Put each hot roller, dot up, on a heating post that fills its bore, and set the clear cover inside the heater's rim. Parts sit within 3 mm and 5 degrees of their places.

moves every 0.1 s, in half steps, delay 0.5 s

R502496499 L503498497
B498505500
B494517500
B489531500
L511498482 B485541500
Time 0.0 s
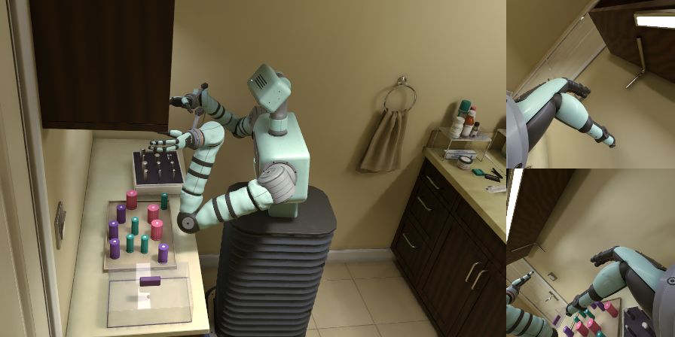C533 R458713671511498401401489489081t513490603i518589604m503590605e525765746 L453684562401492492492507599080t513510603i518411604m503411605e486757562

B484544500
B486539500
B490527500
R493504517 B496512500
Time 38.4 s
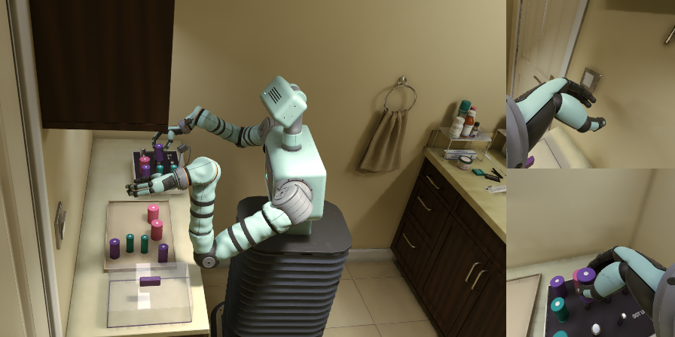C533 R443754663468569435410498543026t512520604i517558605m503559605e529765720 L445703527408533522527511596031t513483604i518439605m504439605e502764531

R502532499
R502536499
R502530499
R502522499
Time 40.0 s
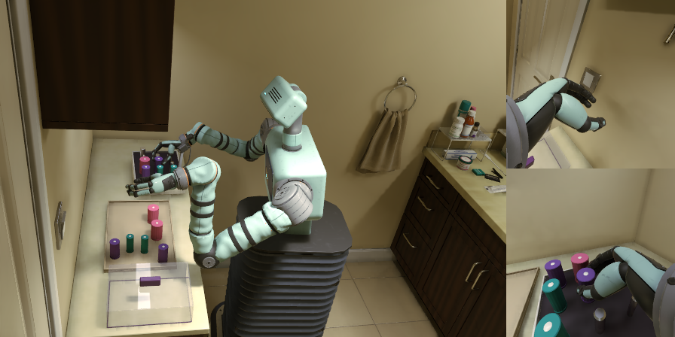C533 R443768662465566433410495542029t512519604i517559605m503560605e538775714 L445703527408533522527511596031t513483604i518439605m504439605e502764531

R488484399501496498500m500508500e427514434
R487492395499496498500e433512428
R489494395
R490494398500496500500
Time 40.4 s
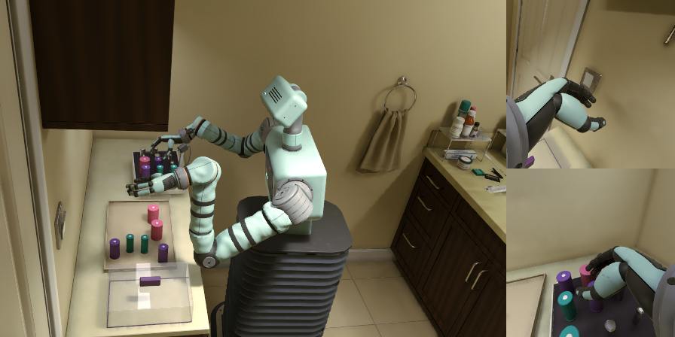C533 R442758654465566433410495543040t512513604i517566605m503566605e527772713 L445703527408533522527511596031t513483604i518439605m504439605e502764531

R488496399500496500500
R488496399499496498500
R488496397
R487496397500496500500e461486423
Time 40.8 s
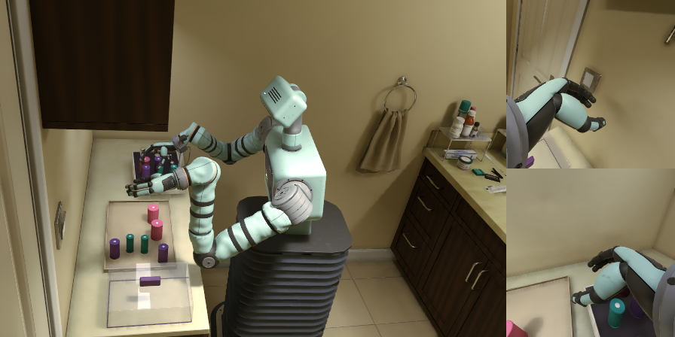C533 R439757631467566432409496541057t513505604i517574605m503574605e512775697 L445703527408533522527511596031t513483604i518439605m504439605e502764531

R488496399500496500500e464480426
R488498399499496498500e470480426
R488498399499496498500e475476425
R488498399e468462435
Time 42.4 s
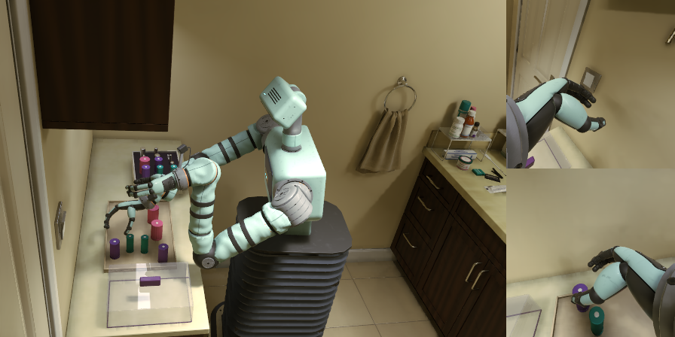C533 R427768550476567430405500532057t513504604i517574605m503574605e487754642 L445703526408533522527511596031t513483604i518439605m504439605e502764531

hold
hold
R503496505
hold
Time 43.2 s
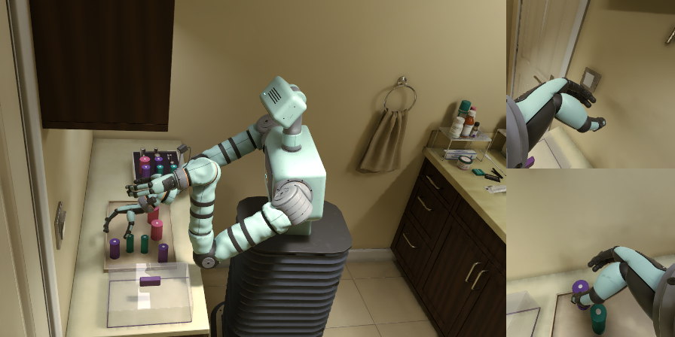C533 R427769551476567430405500532057t513504604i517574605m503574605e487755642 L445703526408533522527511596031t513483604i518439605m504439605e502764531

R497538481t500512500i500489500m500489500
R498536485t500513500i500488500m500488500
R502528494t500511500i500488500m500488500
R504514501t500509500i500495500m500495500
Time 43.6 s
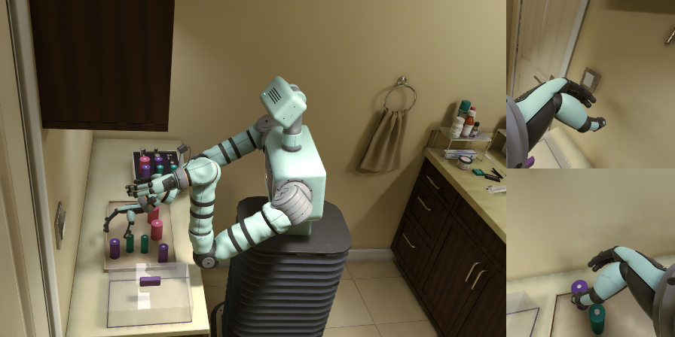C533 R427769551476567429405500532057t513504604i517574605m503574605e487755642 L445703526408533522527511596031t513483604i518439605m504439605e502764531

Rt500503500i500495500m500495500
Rt500499500i500499500m500499500
R501496502t500503499i500496499m500498499
Rt500509498i500494499m500497499
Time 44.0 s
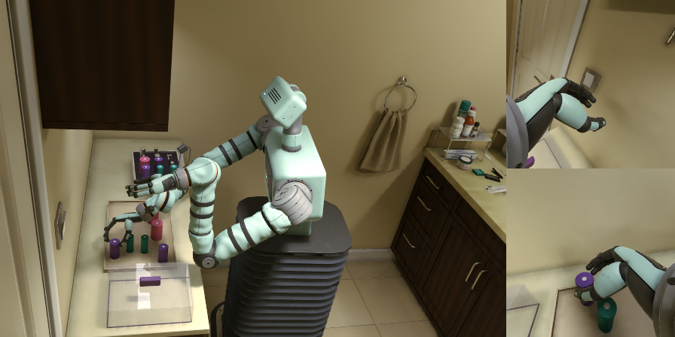C533 R426778548476567430405500532033t513516605i517562605m503562605e489756639 L445703526408533522527511596031t513483604i518439605m504439605e502764531

R501492502t501511498
R501474502t501511497i500493498m500496499
R501452502t501511498i500492498m500495499e487478501
R503428505
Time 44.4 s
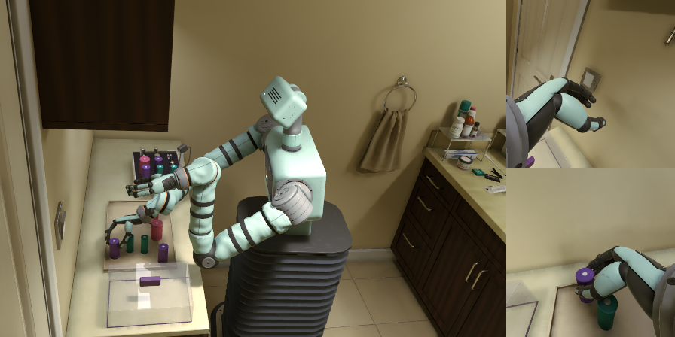C533 R426778548476567430405500532029t513517605i517559605m503559605e489757639 L445703526408533522527511596031t513483604i518439605m504439605e502764531

R505410512
R511408530
R516414550502500501500e482486535
R517434573e480492559
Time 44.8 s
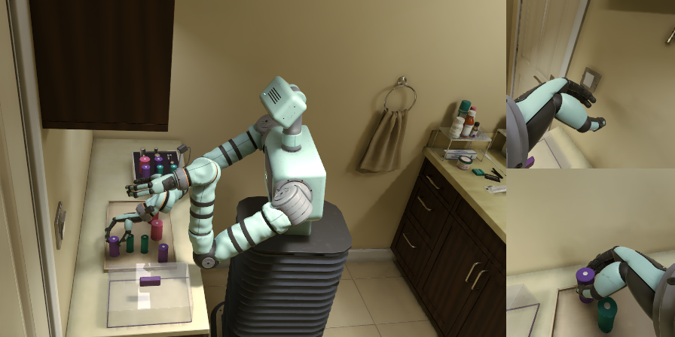C533 R426775548476567429405500532026t513519604i518558605m503558605e489756639 L445703526408533522527511596031t513483604i518439605m504439605e502764531

R521456591e486506573
R525476600e497522578
R527490600502502499500e507528581
R527498600e512526580
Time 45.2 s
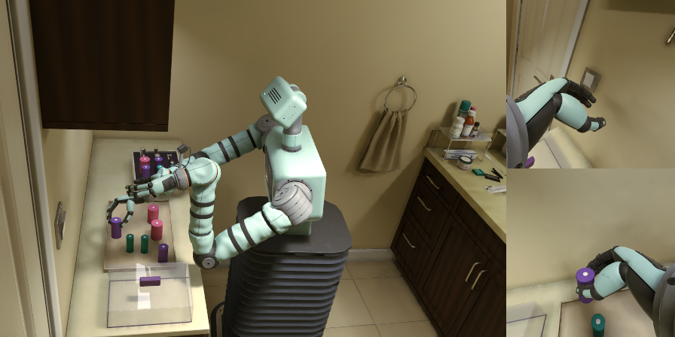C533 R428754554476567430405500532026t513519604i518558605m503558605e484751643 L445703526408533522527511596031t513483604i518439605m504439605e502764531

R527498600502502499500e517522583
R526498602e521520584
R526500602502502499500e526516586
R526500602e531510585
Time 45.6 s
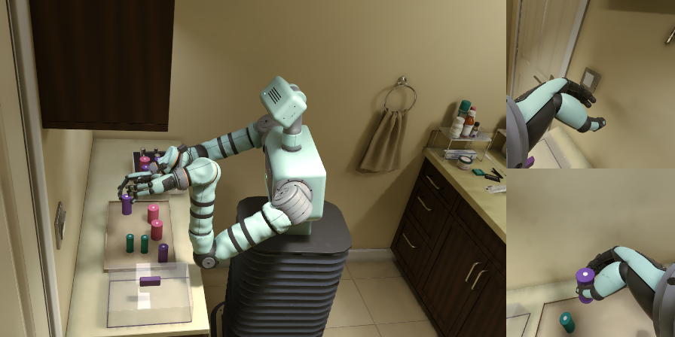C533 R433748575475567430406499533026t513519604i518558605m503558605e484755661 L445703526408533522527511596031t513483604i518439605m504439605e502764531

R526498602502502499500e536504589
R527500600
R527500600502502499500
R527498600
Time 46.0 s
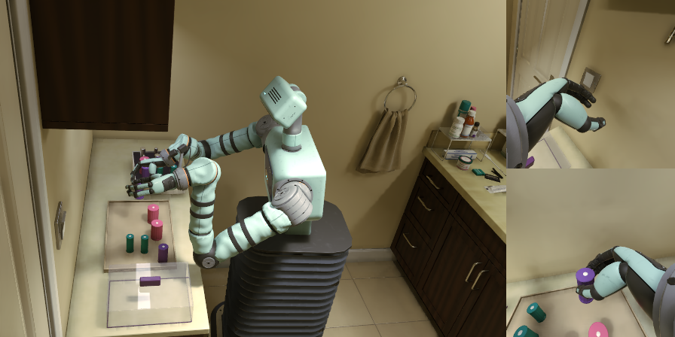C533 R439748597475568431406499534026t513519604i518558605m503558605e489760679 L445703526408533522527511596031t513483604i518439605m504439605e502764531

R527498600502502499500
R527500600
R527500600501502498500
R524500602
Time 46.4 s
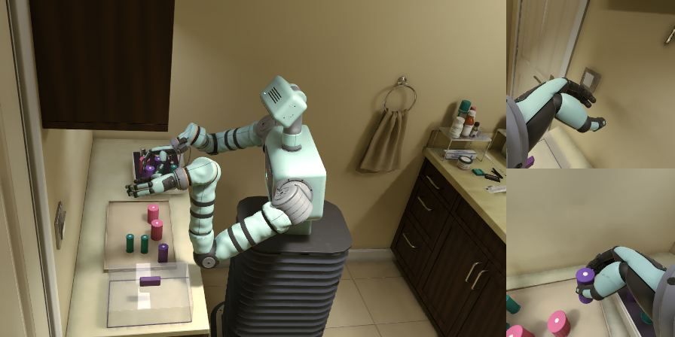C533 R444748620474569433407499535026t513519604i518558605m503558605e498760699 L445703527408533522527511596031t513483604i518439605m504439605e503764531

R525500600502502499500
R524504594
R522510580
R516518556
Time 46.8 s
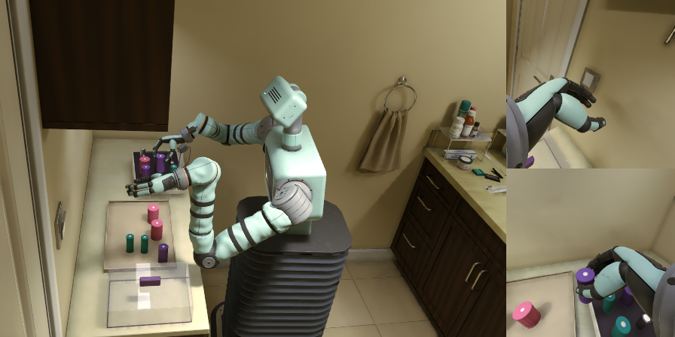C533 R449749639473570433407499536026t513519604i518558605m503558605e510758714 L445703527408533522527511596031t513483604i518439605m504439605e503764531

R508524533
R505516514
hold
hold
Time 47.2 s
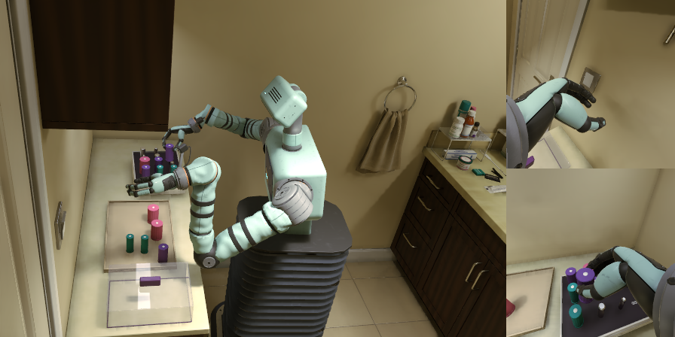C533 R454750660473570434407500537026t513519604i518558605m503558605e531754728 L445703527408533522527511596031t513483604i518439605m504439605e503764531

hold
hold
hold
R501496496
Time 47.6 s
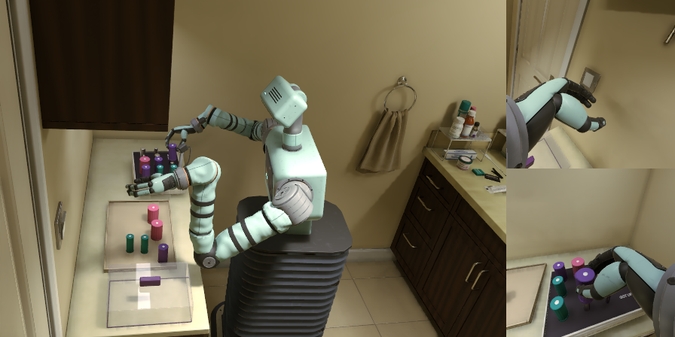C533 R456754667473570434407500537026t513519604i518558605m503558605e541757729 L445703527408533522527511596031t513483604i518439605m504439605e503764531

R502496494
hold
hold
Rt502511498m501496499
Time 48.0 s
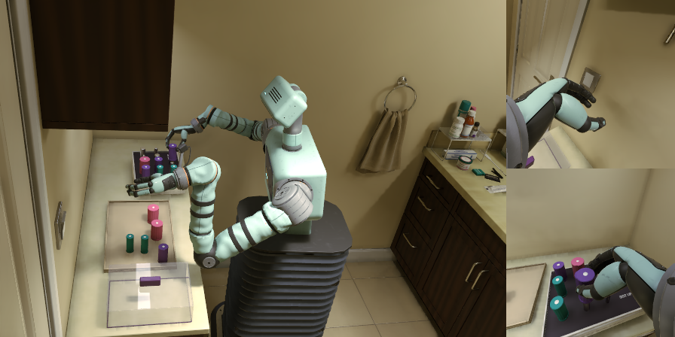C533 R456754667473571434407500537026t513519604i518558605m503558605e541757729 L445703527408533522527511596031t513483604i518439605m504439605e503764531

R504498499
R505504497502500507500
R507510498503500511500
R507514498502500509500
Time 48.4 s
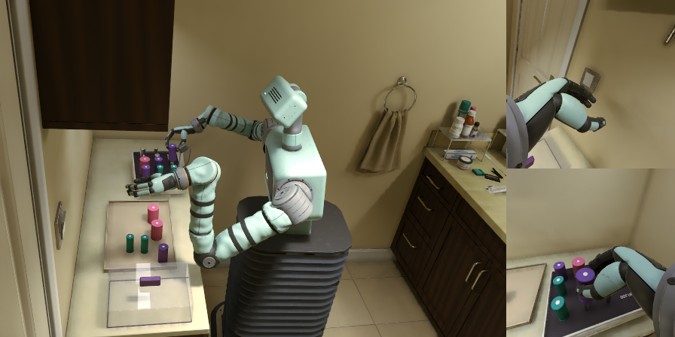C533 R456754666473571434407500537026t513519604i518558605m503558605e541757729 L445703527408533522527511596031t513483604i518439605m504439605e503764531

R505518497
R502522499
R500528500
R502534499
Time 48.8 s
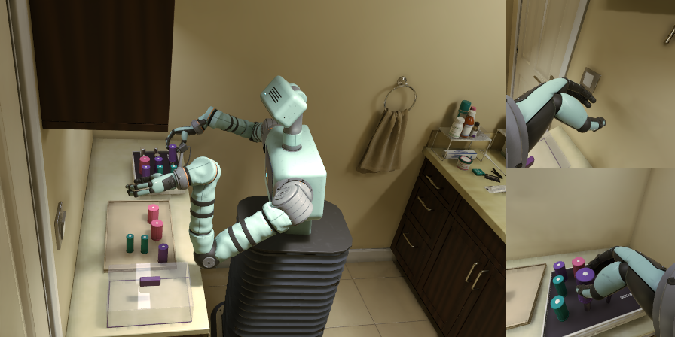C533 R456755666470570435407495537026t514519605i518558605m504557605e543760728 L445703527408533522527511596031t513483604i518439605m504439605e503764531

R502536499
R502530499
R502522499
R502510499
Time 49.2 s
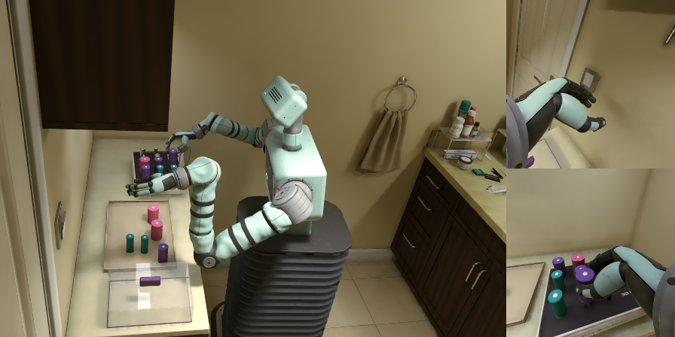C533 R457760666469570435407494537026t514519605i518558605m504557605e546763726 L445703527408533522527511596031t513483604i518439605m504439605e503764531

hold
hold
R502494499t500509498i499495499m500497499
R502492499t500503500i500498500m500499500
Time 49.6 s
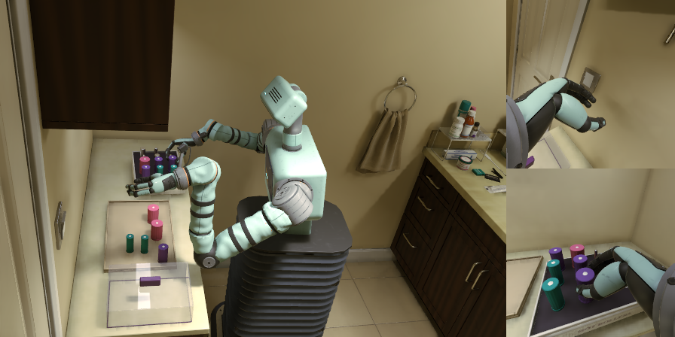C533 R457768666469570435407494537026t514519605i518558605m504557605e550769722 L445703527408533522527511596031t513483604i518439605m504439605e503764531

R502490499t500499500i500501500m500501500
R502488499t500499500i500501500m500501500
R502470499t500498500i500502500m500502500
R500450492t500498500i500502500m500503500
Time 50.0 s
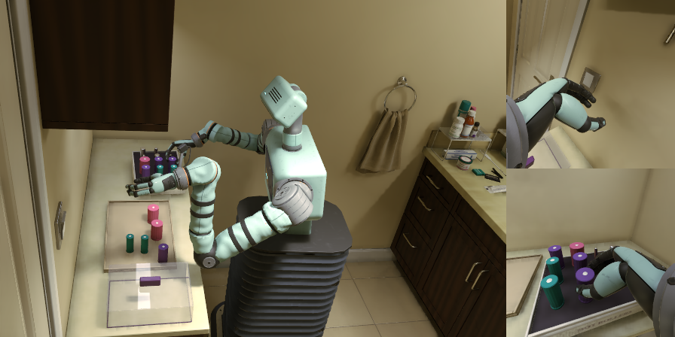C533 R457769666469570435407494537026t514519605i518558605m503558605e550769722 L445703527408533522527511596031t513483604i518439605m504439605e503764531

R493450463500496500500t500495500i500505500m500507500e441484503
R488458430498490499500t500490500i500511500m500511500e418492488
R483472410499486498500t500492500e409496477
R481484402501482498500e408502465
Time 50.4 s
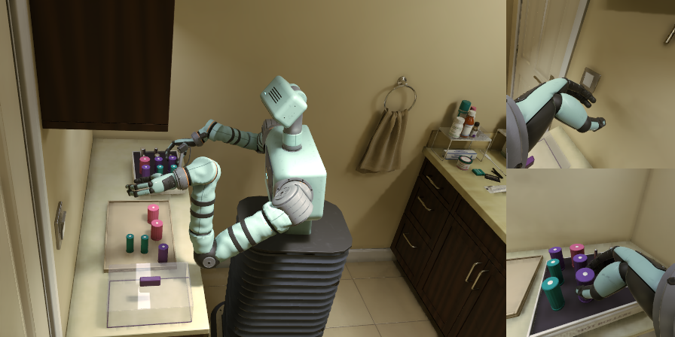C533 R457767666469570435407494537029t513517605i518559605m503559606e550768723 L445703527408533522527511596031t513483604i518439605m504439605e503764531

R482490400498478499500
R481494402498476499500
R481496402499476498500
R480496399499474498500
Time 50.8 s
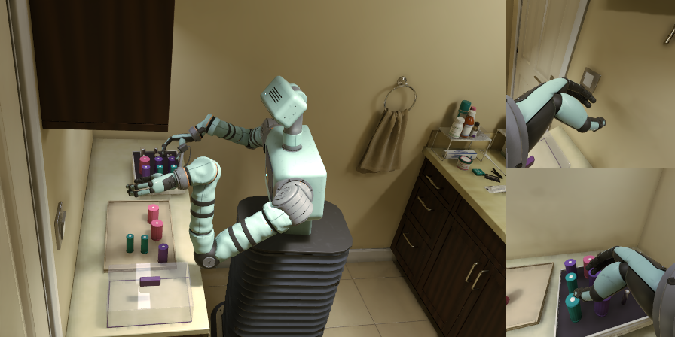C533 R454757653474570433405495532047t513509605i518569606m503569606e533764722 L445703527408533522527511596031t513483604i518439605m504439605e502764531

R480496399498472499500t499500500
R480498399496472499500e441506426
R480498399496472499500e444504423
R482496400498474499500e448494424
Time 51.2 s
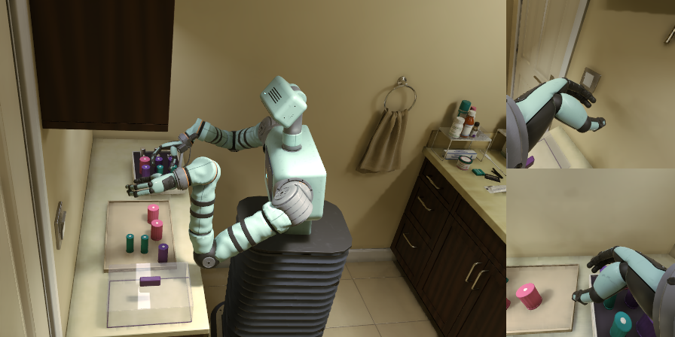C533 R449756631487570429401497515051t513508605i518571605m503571606e514765711 L445703527408533522527511596031t513483604i518439605m504439605e502764531

R482496400499474498500e451488422
R480498399499474498500
R480500399498474499500
R482502400496476499500
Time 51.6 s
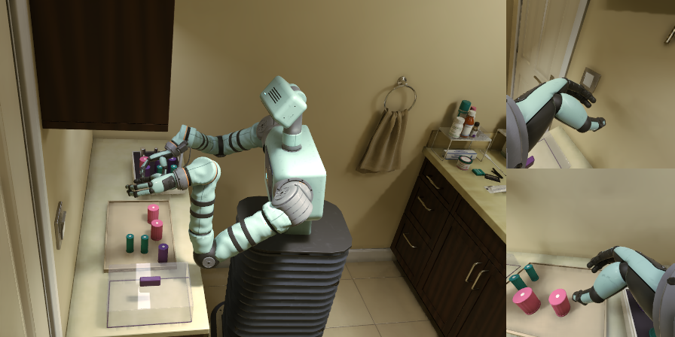C533 R444756608503569427400498494051t512508605i518571605m503571606e500765696 L445703527408533522527511596031t513483604i518439605m504439605e502764531

R482508400496478499500
R481516404498482499500
R484528413498484501500
R488540428498488501500
